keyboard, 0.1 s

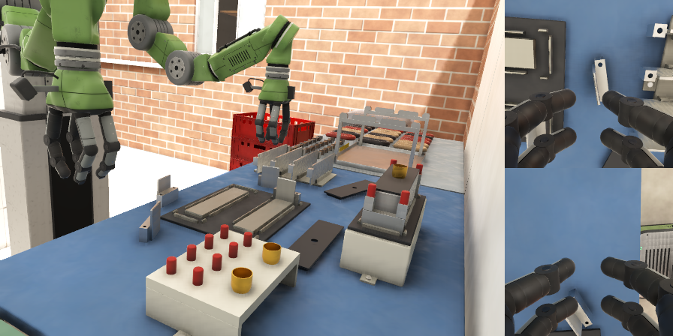R -246 180 559, 1 100 -1, -85 1 53, 20, tips 18 -18 147, 18 18 146, -18 18 146, -18 -18 146. L 66 184 970, 1 100 0, 44 0 90, 21, tips 18 18 146, 18 -19 147, -18 -18 146, -18 18 147. Base. Camera 325, 2 27 96, 100 -8 0

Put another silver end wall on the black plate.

R> d2 f2 s2 L> d2 f1 s2 B 1 0 -0.1
